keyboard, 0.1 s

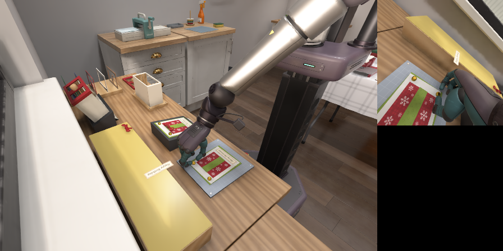R 14 474 428, 0 100 0, -80 0 -59, 9, tips 18 29 107, 19 61 108, 6 44 66, -10 42 58, -22 41 52. Base. Camera 486, 0 60 80, 100 0 0

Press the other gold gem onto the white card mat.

> x5 thumb 0 3 0 index 0 -6 0 middle 0 0 4 ring 0 0 5 little -1 1 4
